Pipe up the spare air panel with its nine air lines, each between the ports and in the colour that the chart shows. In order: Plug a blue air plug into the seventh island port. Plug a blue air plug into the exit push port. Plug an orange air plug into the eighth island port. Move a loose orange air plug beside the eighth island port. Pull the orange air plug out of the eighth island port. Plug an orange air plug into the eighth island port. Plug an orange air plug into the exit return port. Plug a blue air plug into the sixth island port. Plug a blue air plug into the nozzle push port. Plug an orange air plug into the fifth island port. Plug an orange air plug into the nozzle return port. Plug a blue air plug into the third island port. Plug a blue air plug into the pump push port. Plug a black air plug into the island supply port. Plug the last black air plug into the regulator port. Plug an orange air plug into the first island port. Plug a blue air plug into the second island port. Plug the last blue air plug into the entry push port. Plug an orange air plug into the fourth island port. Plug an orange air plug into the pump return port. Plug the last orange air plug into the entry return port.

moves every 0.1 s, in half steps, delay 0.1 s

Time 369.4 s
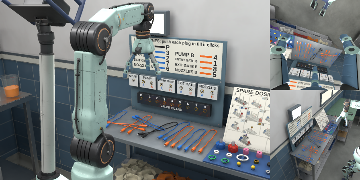C519 R506590577500600500428500570142t500418647i571541647m429541647e466540502

hold
B501502500
B504506500
B507511500
B511517500
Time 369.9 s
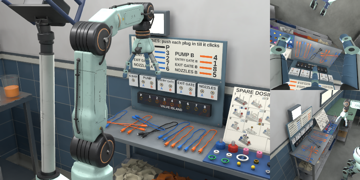C519 R506590579500600501428499570142t500418647i571541647m429541647e465540505

B514523500
B517527500
B520531500
B521533500
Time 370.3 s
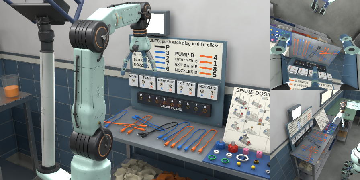C519 R503590592500600501428499570142t500418647i571541647m429541647e462540518

B522535500
B523536500
B523536500
B521534500
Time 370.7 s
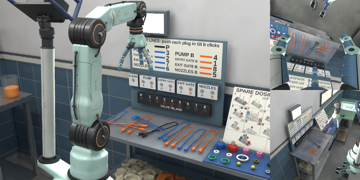C519 R499590608500600500428500570142t500418647i571541647m429541647e459540531

B520532500
B518528500
B516525500
B513520500
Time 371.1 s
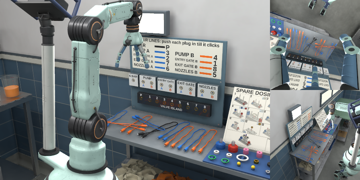C519 R495590625500600500428500570142t500418647i571541647m429541647e454540550

B509515500
B506509500
hold
hold
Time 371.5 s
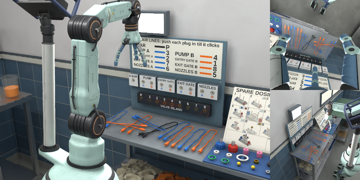C519 R494590630500600500428500570142t500418647i571541647m429541647e453540555

hold
hold
hold
hold
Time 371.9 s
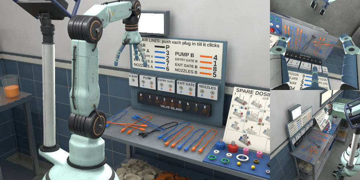C519 R494590630500600500428500570142t500418647i571541647m429541647e453540555

hold
hold
R500506500
R500522500e500520500
R500538500e502540500
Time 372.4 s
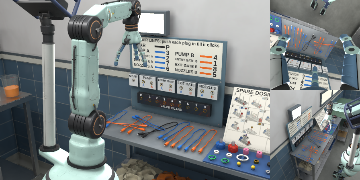C519 R494591630500600500428500570142t500418647i571541647m429541647e453540555

R498548496e502552502
R496544496e500548500
R500544502e502544500
R504536504e502544502
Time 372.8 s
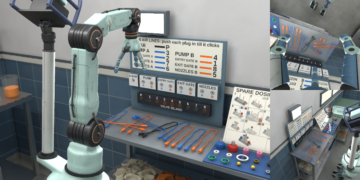C519 R493600629500600500428500570142t500418647i571541647m429541647e453549555

R502520502e502536502
hold
R500500500
R502500502
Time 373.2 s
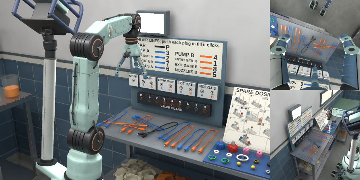C519 R494605630500600501428500570142t500418647i571541647m429541647e453556555

hold
hold
Rt500504500i494497501m506497501
Rt500520506i479488506m521488506
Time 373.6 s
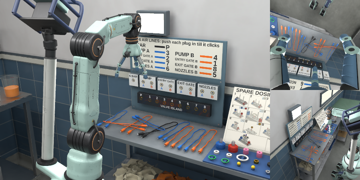C519 R494605630500600500428500570142t500418647i571541647m429541647e453556555

Rt500528506i475485506m525485506
Rt500526505i475485504m525485504
Rt500517501i474485500m526485500
Rt500512499i475486498m525486498
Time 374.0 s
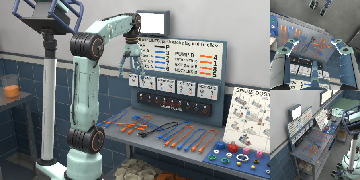C519 R494605630500600500428500570095t500444653i548527653m452527653e453556555

Rt500510498i477487497m522488498
Rt500511496i480489496m519489497
Rt500513495i481489495m518490496
Ri485491495m514492496
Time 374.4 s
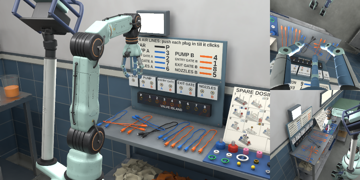C519 R494605630500600500428500570044t500458651i521512650m479512651e453556555

hold
hold
R506518501
R515538505500504500500
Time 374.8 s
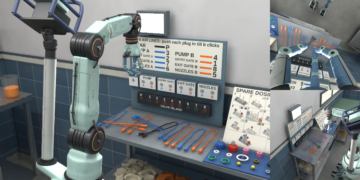C519 R494606630500600500428500570016t500468647i507503646m492505647e453556555

R525560511496522502500
R534572519492542505500
R538576522488556505500
R536570520488564503500
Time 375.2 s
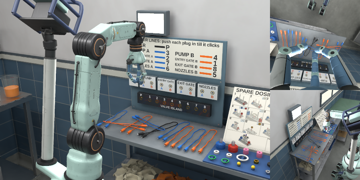C519 R500619633497600497445501584016t500468647i506503646m492505647e458558563

R534564519486570501500
R532560517484572502500
R532560515482574500500
R531558513482572498500
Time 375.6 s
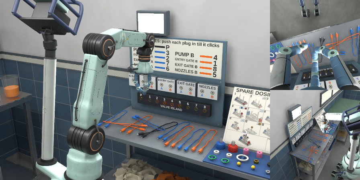C519 R507633637491599488494511599016t500468647i506503646m492505647e466562575

R531556513481572496500
R529554511479572494500
R529554509477572492500
R529552507477572492500
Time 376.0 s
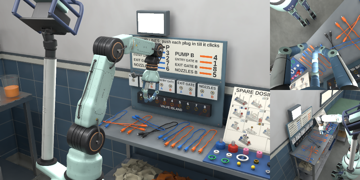C519 R514645639485597479546526585016t500468647i506503646m492505647e474568585

R529552507477572490500
R527552507475570489500
R525552508473568487500
R525554506472568485500
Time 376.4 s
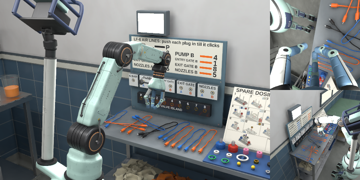C519 R519654640479594472580533550016t500468647i506503646m492505647e481574592

R523556506470568483500
R523556506470568483500
R523556506470566481500
R523558506468564479500
